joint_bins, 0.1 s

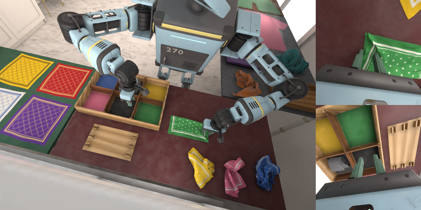R joints 120 49 -101 119 93 -82 -20, 426 -208 169, 0 1 -100, 100 -1 0, 30. L joints 98 52 -102 112 74 -71 -116, 427 242 14, 0 -3 -100, 1 -100 3, 29. Torso joints 447. Base. Camera 785 -43 793, -51 -4 -86, -22 97 9

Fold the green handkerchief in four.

128 128 128 128 128 128 128 70 128 129 128 130 126 129 130 61 128 128 128 128
